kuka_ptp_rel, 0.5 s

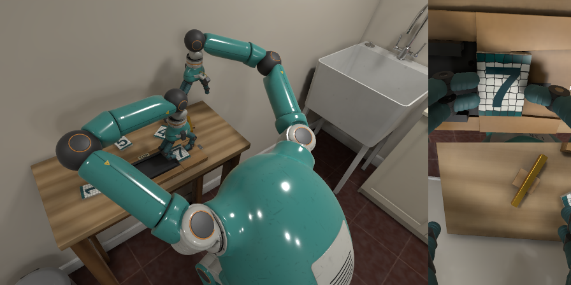R joints 144 63 -78 89 113 -105 -30, 532 -142 108, 0 -1 -100, 0 100 -1, 126, tips 0 -75 146, 12 74 147, -12 74 147. L joints 148 58 -85 118 -62 85 -8, 397 45 22, -2 -1 -100, -13 -99 1, 43, tips 0 33 130, 12 -27 130, -12 -27 130. Torso joints 263. Base. Camera -91 422 715, 46 -53 -71, -70 -71 8

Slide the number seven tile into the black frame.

R: PTP_REL {A1 0.00, A2 -0.05, A3 -0.01, A4 -0.05, A5 -0.01, A6 0.00, A7 0.00}
L: PTP_REL {A1 -0.83, A2 3.79, A3 0.21, A4 1.71, A5 -0.23, A6 0.82, A7 -1.96}
L: GRIP(27.5)
